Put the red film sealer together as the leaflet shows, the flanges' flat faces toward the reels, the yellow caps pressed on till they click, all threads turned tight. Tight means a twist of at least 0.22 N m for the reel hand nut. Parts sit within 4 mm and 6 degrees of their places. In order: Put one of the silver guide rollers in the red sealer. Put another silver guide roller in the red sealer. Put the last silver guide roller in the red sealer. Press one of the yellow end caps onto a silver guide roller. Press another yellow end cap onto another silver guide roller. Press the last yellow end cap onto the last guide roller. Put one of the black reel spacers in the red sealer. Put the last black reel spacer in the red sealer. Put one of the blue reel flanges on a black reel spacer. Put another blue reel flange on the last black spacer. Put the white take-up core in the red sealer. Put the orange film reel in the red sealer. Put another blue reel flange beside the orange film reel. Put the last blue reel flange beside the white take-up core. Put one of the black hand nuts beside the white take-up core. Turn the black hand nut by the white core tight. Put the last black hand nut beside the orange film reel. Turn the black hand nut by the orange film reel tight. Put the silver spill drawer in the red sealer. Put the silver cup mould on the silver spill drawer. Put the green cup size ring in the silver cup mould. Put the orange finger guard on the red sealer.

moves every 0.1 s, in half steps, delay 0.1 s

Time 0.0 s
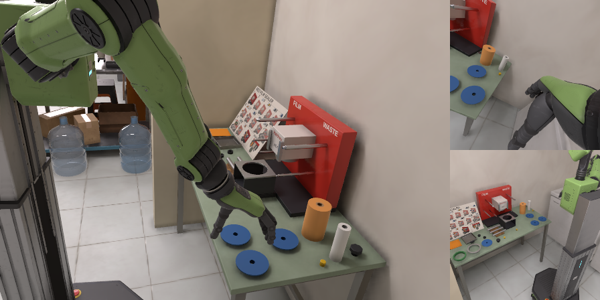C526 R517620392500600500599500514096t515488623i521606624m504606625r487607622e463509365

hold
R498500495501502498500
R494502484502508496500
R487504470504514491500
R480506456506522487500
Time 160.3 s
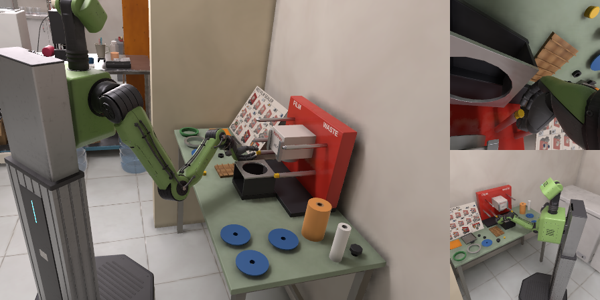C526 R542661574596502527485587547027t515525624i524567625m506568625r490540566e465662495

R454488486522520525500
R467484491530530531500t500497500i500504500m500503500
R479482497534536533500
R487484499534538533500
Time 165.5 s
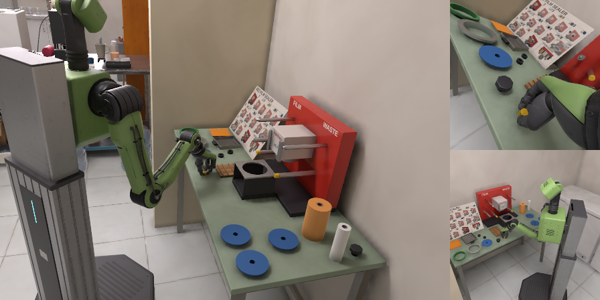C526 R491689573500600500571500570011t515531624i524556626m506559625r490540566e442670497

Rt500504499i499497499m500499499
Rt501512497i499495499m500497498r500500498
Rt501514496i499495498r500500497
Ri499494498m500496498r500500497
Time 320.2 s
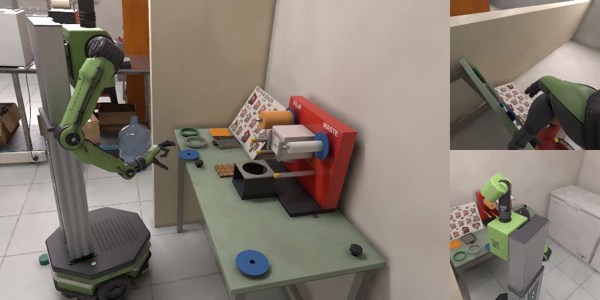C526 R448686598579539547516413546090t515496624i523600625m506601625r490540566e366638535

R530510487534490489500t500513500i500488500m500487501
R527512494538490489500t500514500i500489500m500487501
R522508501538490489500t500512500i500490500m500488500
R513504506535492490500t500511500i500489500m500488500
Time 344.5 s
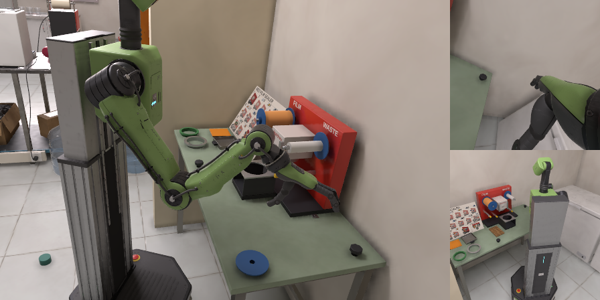C526 R560628428512597481597484483096t516464606i521630607m504631608r488631604e477632448

R483526503505506502500t499504505i500494505m500493505r500494505
R464556506511512505500t499512510i500488510m500487510r500488510
R450576508514516504500i500488510m500488510r500489509
R445586510514516504500t500509506i500494504r500490508
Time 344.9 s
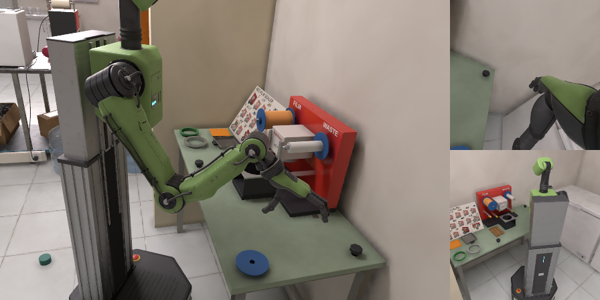C526 R553638429509599487596488475096t515473615i521620616m504620617r488620613e469638449

R444594512514514504500t501505503i500494503m500495503r500496503
R445596515513514501500t500504502r500497502
R447598516511510500500t500497499
R451596515509508500500t500493496
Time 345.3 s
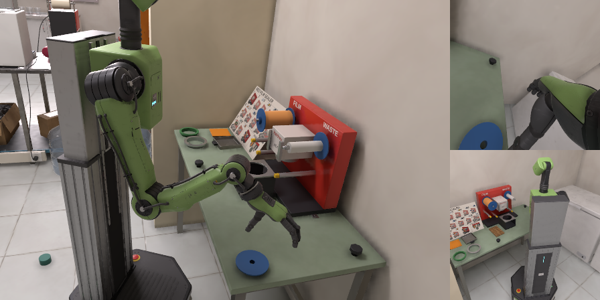C526 R541659432507600495593492465096t515478618i521614619m504615620r488615617e451647452

R458584514t500499500
R466566511503502499500t500505502m500499500
R478542510503502499500t500510504i500497501m500497501
R489522506t500501500i500500501m500500501
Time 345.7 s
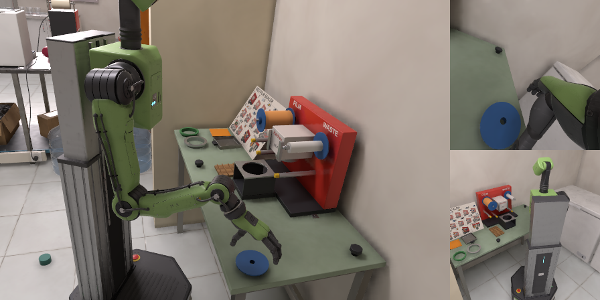C526 R534673435507600498592493462096t515480619i521613619m504614621r488615617e438650455

R497510503t500501500m499500500
R499504502t500507502i500497501m500498500
R499500502500500500500t500499500i500500499m500501500
Rt500497499
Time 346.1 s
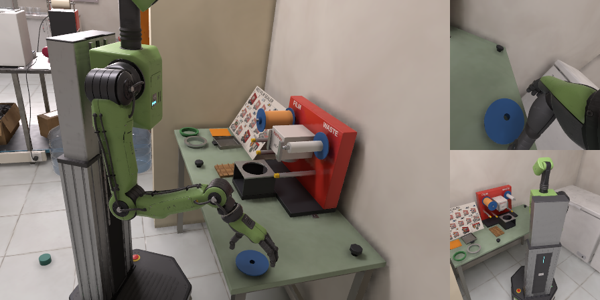C526 R533675435508600499592493462096t515484620i521611620m504613621r488615617e437650456

R500500500i500503499
hold
hold
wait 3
R507518514503498499500
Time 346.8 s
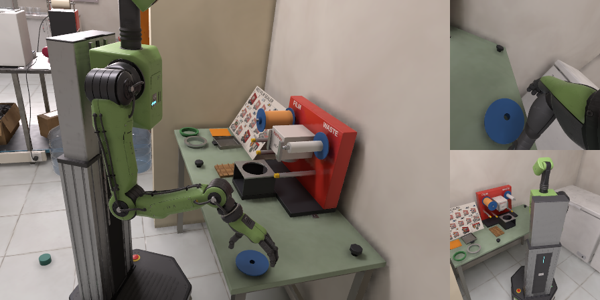C526 R533675435508600499592493462096t515480618i521614619m504615621r488615617e437650456

R512538527505496498500
R510544526504496500500
R507540519503496499500
R502536510
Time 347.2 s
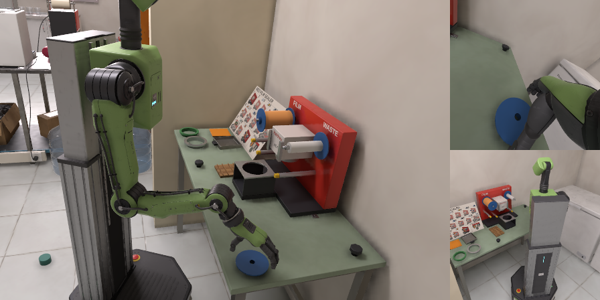C526 R535683440508600502593493464096t515480618i521614619m504615621r488615617e437651460

R500530504
R501522503
R501516503
R500510500500500500500
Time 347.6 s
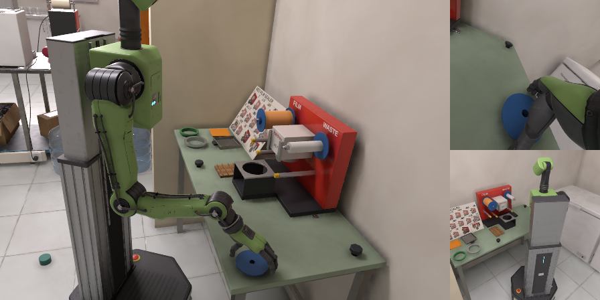C526 R535689441509600502593493465096t515480618i521614619m504615621r488615617e437651461

hold
R500500500
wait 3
R500498500
hold
hold
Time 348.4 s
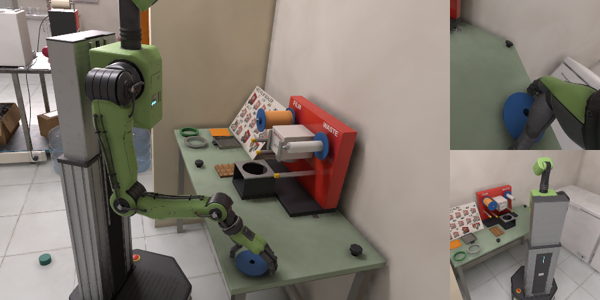C526 R535689441508600502593493465096t515480618i521614619m504615621r488615617e436651461

hold
Rt500504502i500495503m500494503r500495503
hold
Rt500503502i500495503m500494503r500495503
Rt500502502i500495503m500495502r499495503
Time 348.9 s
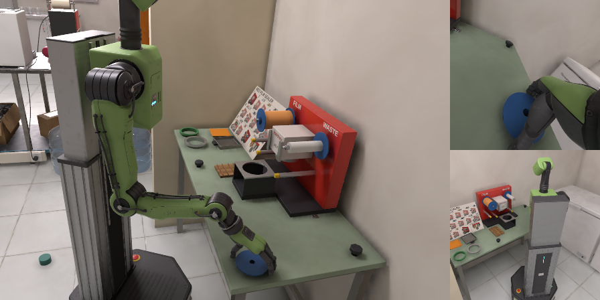C526 R535689441508600502593493465096t515483620i521609622m504609624r488610620e436651461

Rt500502502i500495502m500495501r499495502
Rt500504502i500495502m500495500r500495501
Rt500506502m500495500r500495500
Rt500506502i500498501m500494500r500495500
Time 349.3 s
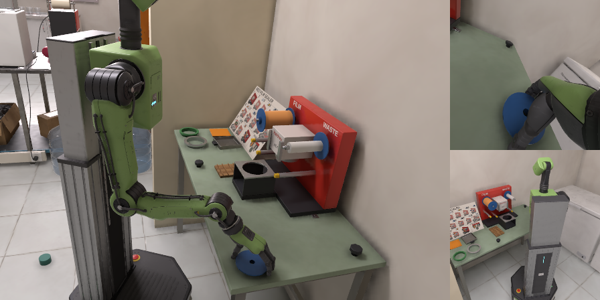C526 R535689441508600502593493465096t515487622i521604625m504603625r487603622e436651461

Rt501500500i500494500m500499500r500495500
Rt500499500i500495501r500495500
Rt500503501i500501500m500498500
Rt500510503i500500501m500497501
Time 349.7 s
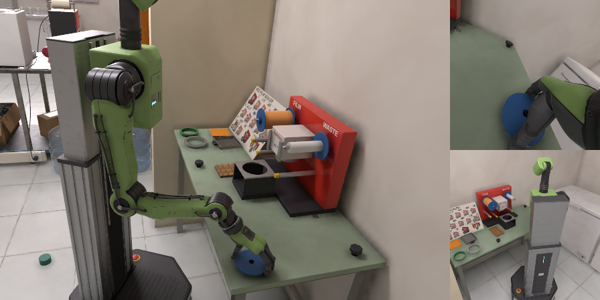C526 R535689441508600502593493465096t515485622i521602625m504601625r487597622e437651461

Rt500513504i500497501m500496501
Rt500511503i500495502
hold
Rt499509502
hold
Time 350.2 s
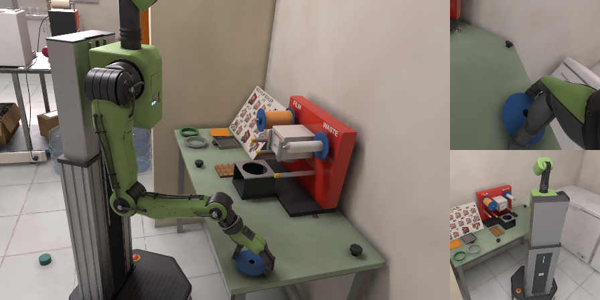C526 R535689441508600502593493465096t515488623i521602626m504601625r487598621e437651461

Rr500498500
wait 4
R500502500
hold
hold
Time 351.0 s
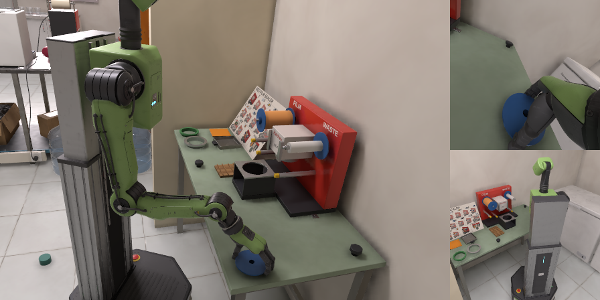C526 R535689441509600502593493465096t515488623i521601626m504601626r487598621e437651461

R500492500
R500478500
R503458499t499510503i499498501r501497500
R508440497499500497500
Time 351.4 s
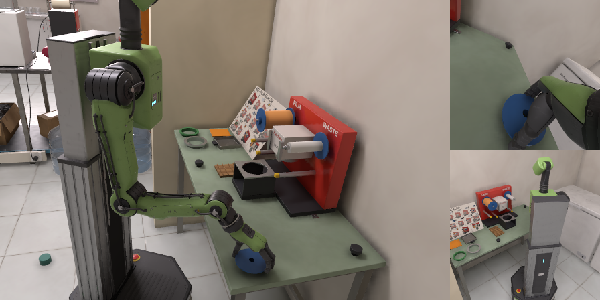C526 R535684441508600502593493465096t515487623i521601626m504601626r487597621e437651461

R519420493497502492500
R528406491497502488500
R534394487495502482500
R534388487494500480500
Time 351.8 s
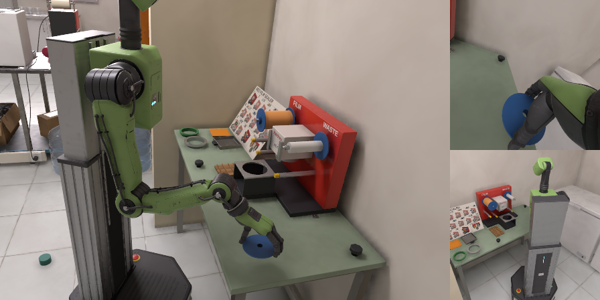C526 R541664439518598500592483464096t515487623i521602626m504601626r488598621e443650458

R532386488492500479500
R530386487491500476500
R525382489489498475500
R519382491487498475500
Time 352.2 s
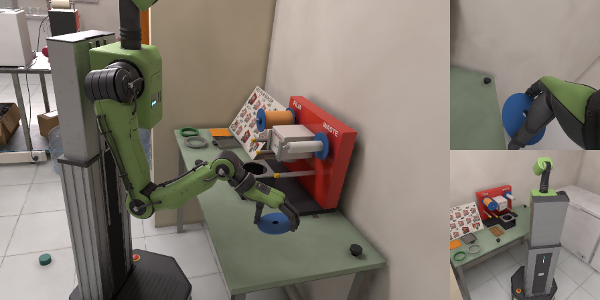C526 R548639436534594493588465466096t515487623i521602626m504601626r488598621e452647454

R514382493486496474500
R509382495481496474500
R502384496478494475500
R495390498475494473500
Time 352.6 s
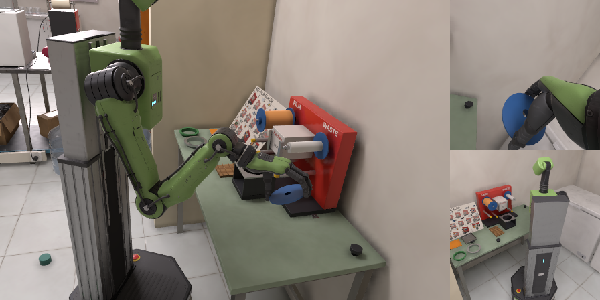C526 R551613434552584483580445476096t515487623i521602626m504601626r488598621e460643451

R491408500473492477500
R490430502472494483500
R493462501483496490500
R497488501
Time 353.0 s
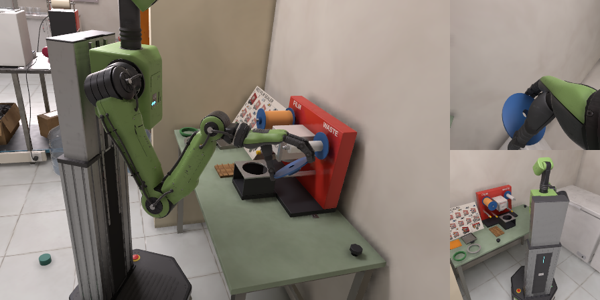C526 R549597434563572471573432490096t515487623i521602626m504601626r488598621e463641449

hold
hold
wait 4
B500500502
R501498503 B501500508
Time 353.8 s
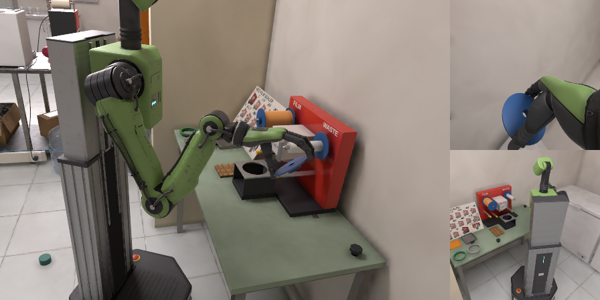C526 R549597434564572471573432490096t515487623i521602626m504601626r488598621e463641449

B502500516
R502500501 B502500524
R502502501 B502500532
B503500539
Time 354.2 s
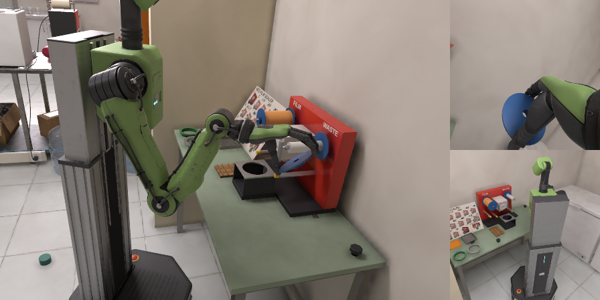C526 R555597443565572476573432495096t515487623i521602626m504601626r488598621e468641453

B505500546
R501500503 B505500553
R503500503 B505500560
R501498503500500500500 B506500565
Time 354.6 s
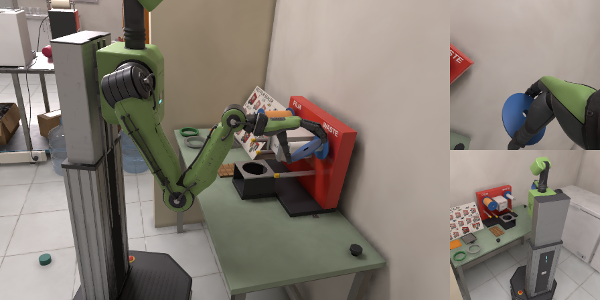C526 R567597465568572487573432507096t515487623i521602626m504601626r488598621e480641461

Rm501497500r500496501 B507500569
B507500573
B507500577
R499500502 B507501580
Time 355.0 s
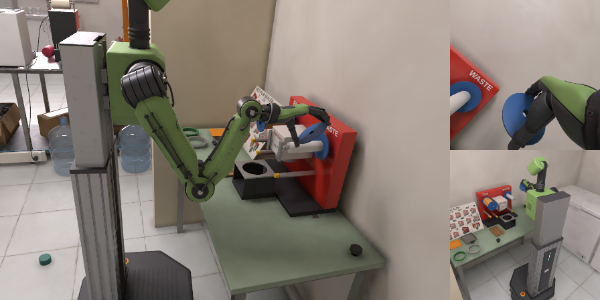C526 R577597498570572502570432523096t515488623i521602625m504602625r487598622e493641476

B508501582
Rm501496500r500497501 B508501582
B508501583
B507501583
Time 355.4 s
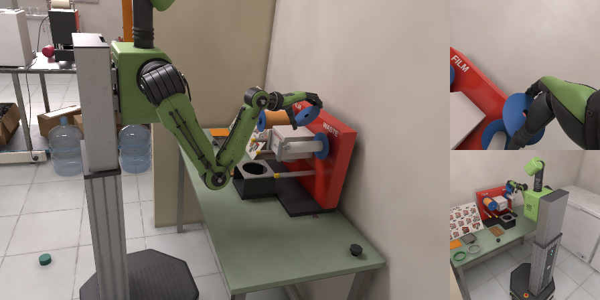C526 R579597538567572519562432539096t515488623i521602625m504602625r487598622e503641495

Rt499509502r500498500 B507501581
B507501578
B507501575
B507501572
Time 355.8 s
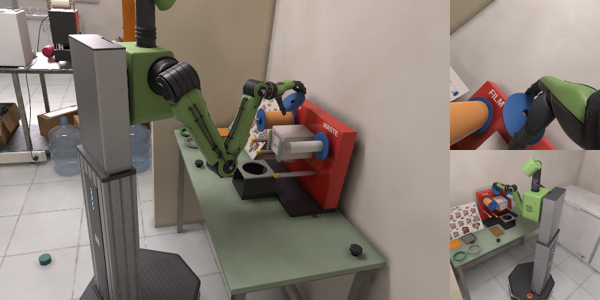C526 R572597575560572535551432553096t515488623i521602625m505601625r487598622e508641515

B507500567
B506500562
B505500557
B504500550
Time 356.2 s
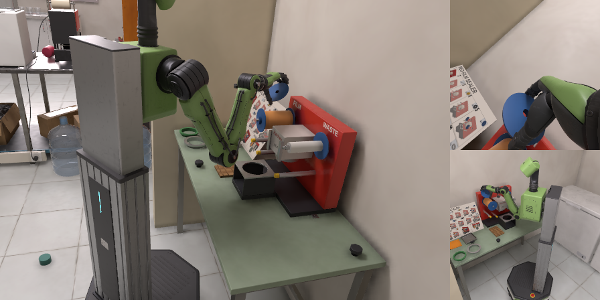C526 R560597603553572546539432562096t515488623i521602625m505601625r487598622e509641532

R499498497 B504500543
B503500536
B503500528
B502500520
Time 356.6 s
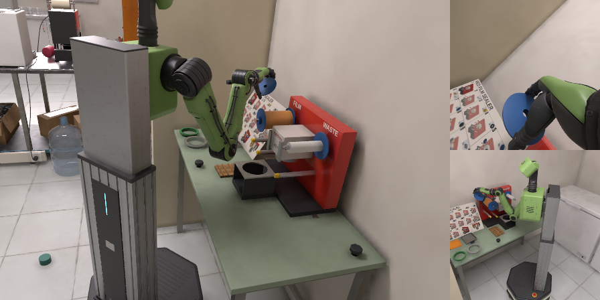C526 R551597618547572551532432566096t515488623i521602625m505601625r487598622e508641542

R500500500 B501500512
R501500498
B493500496
B482500487
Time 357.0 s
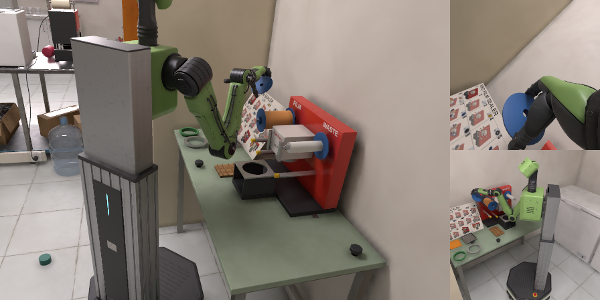C526 R549597620546572552531432566096t515488623i521602625m505601625r487598622e508641542

B470501479
R495494491 B460501471
R497496492 B451502466
Rm499496500r501497500 B444502461
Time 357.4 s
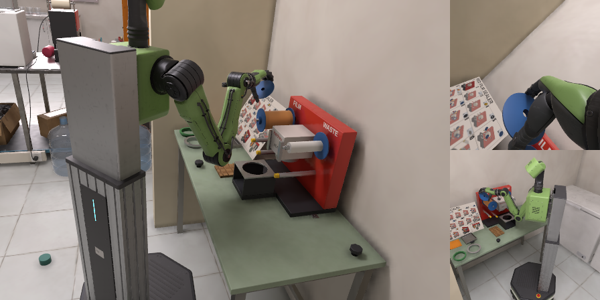C526 R548597595551572548537432563096t515488623i521602625m505601625r487598622e500641522

R499498497500500500500 B438503457
B436503455
B435503455
R499500502 B436503457
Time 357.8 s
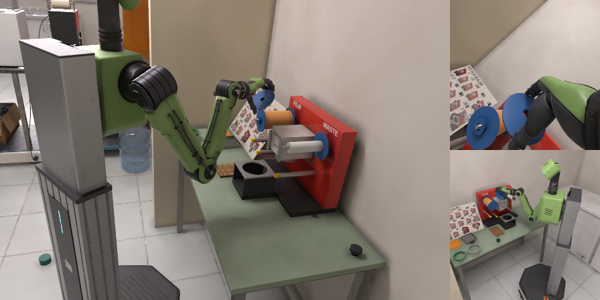C526 R541597556557572540545432558096t515488623i521602626m503601625r487598621e484641490

B440502459
B446502464
B454502467
B463501474
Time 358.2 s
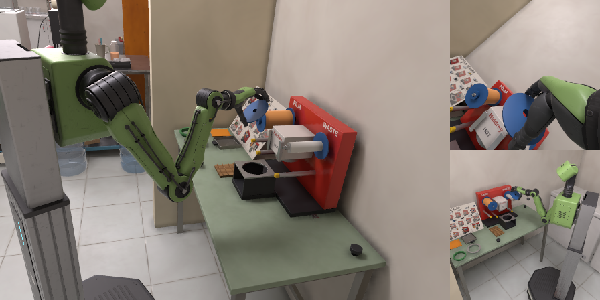C526 R531597523561572534551432552096t515488623i521602626m503601625r487598621e467641464

R503502503 B474501483
R503502508 B485501491
R504502506
hold
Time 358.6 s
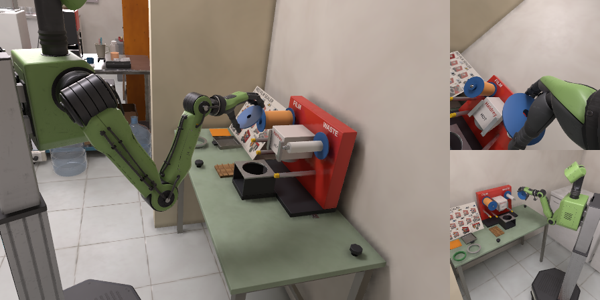C526 R527597514562572532553432550096t515488623i521602626m503601625r487598621e461641457

hold
hold
hold
hold
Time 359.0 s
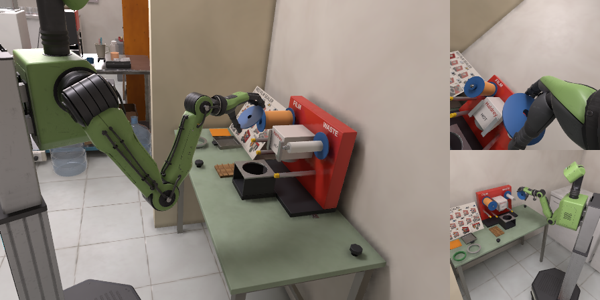C526 R527597514562572532553432550096t515488623i521602626m503601625r487598621e461641457

hold
R502536486502504505500 B500500500
R504574471501506512500
R498600471498506519500
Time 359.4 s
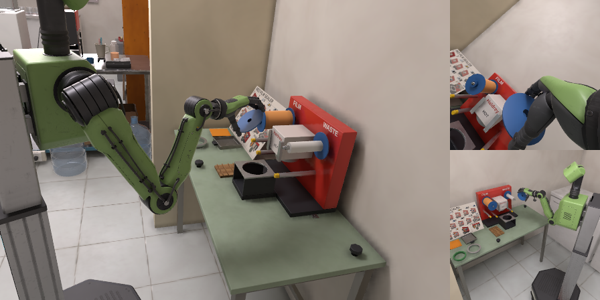C526 R528605511560574531557434549096t515488623i521602626m503601625r487598621e458644450

R492614479496506524500
R484622486492504527500
R478622490491504529500
R470620489489504530500
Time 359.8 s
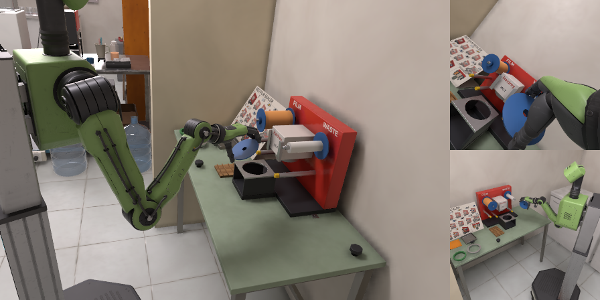C526 R524631507545586525570449549096t515488623i521602626m503601625r487598621e448648441

R464618488489502530500m501497500r500497501
R457616487489502528500
R452614489489502528500
R446610489487500529500
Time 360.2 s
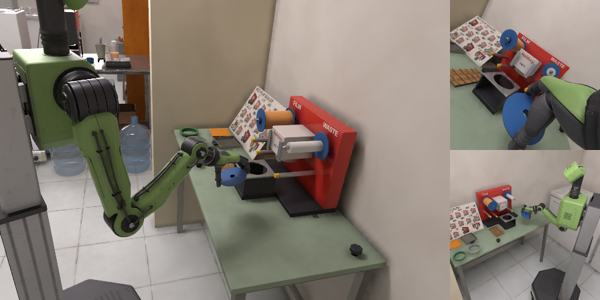C526 R514657504525595517580470551096t515488623i521602625m504601625r487598622e436651437

R442604487488500527500r500498500
R445588486489500524500
R452570489491500520500
R468544494494500513500
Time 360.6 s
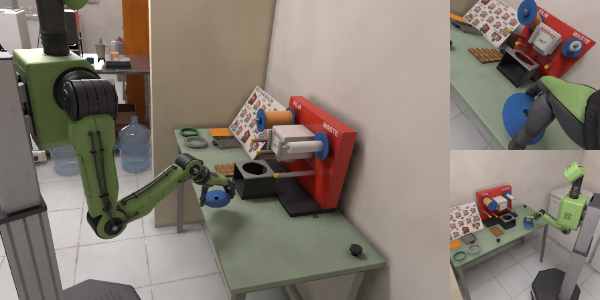C526 R502677501507599509584489553096t515488623i521602625m504601625r487598622e426652436

R481524498497500507500
R492510499498500504500
hold
hold
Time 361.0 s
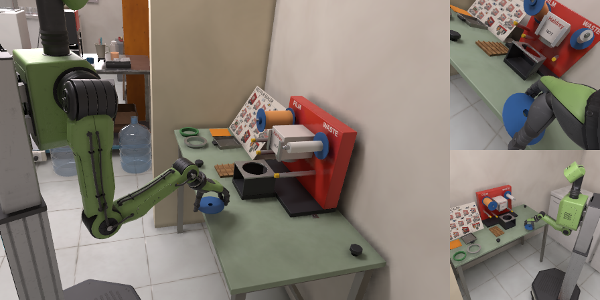C526 R499680501503600508584493553096t515488623i521602625m504601625r487598622e424652436

hold
hold
hold
hold
R502498501
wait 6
R504512502
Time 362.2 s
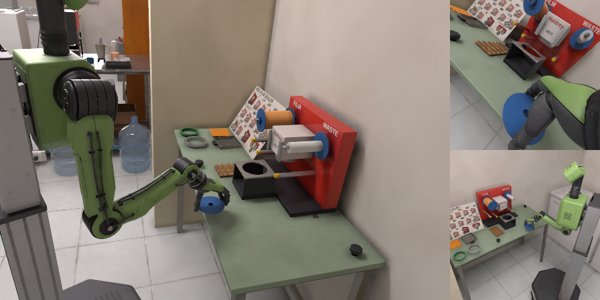C526 R500680501503600508584493553096t515488623i521602625m504601625r487598622e424652437

R507522503
R507524503
R504524502
R500520500
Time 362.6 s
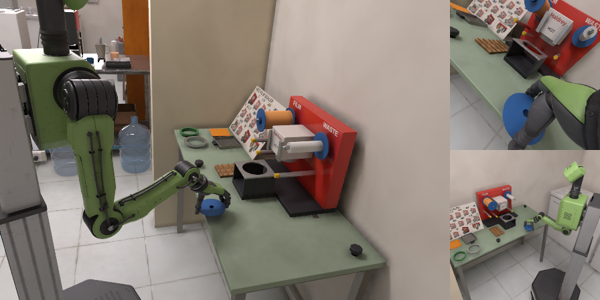C526 R501684502503600508584493553096t515488623i521602625m504601625r487598622e425652437

R498518499
R500514500
R500512500
hold
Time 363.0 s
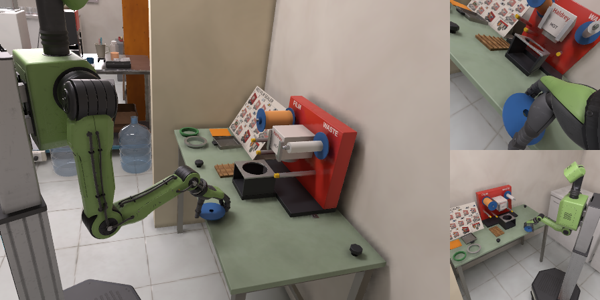C526 R501688501503600508584493553096t515488623i521602625m504601625r487598622e424652436

hold
hold
R500500500t499504501i500499500m500498500r500499500
Rt500499500i500499500m500499500r500500501
